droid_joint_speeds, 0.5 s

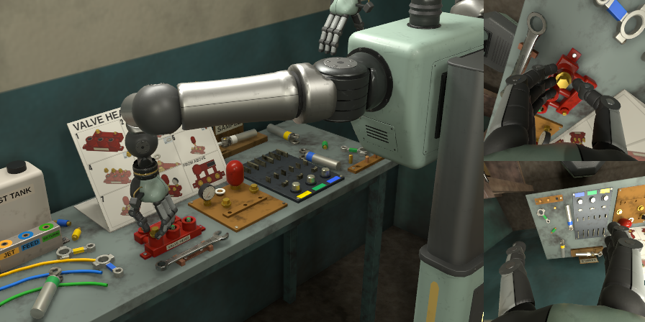R joints 151 36 -132 110 -75 43 62, 476 -240 396, 0 0 -100, 0 100 0, 126, tips 0 -75 145, 23 74 147, 0 74 147, -23 74 147. L joints 93 68 -113 95 -71 1 -30, 473 448 61, -3 -2 -100, 84 54 -4, 25, tips 0 22 145, 23 -20 146, 0 -21 147, -23 -20 147. Torso joints 785. Base. Camera -693 1105 873, 70 -57 -43, -64 -77 -3

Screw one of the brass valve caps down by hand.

[-0.01, 0.00, 0.00, 0.00, 0.01, -0.01, 0.00, 0.00, 0.000, 0.000, 0.000, 0.000, 0.000, 0.000, 0.000, 0.000, 0.000, 0.000, 0.000, 0.000, -0.15, 0.06, 0.19, 0.05, -0.01, -0.09, 1.98, 0.80, 0.000, 0.000, 0.000, 0.000, 0.000, 0.000, 0.000, 0.000, 0.000, 0.000, 0.000, 0.000, 0.003, 0.000, 0.000, 0.000]
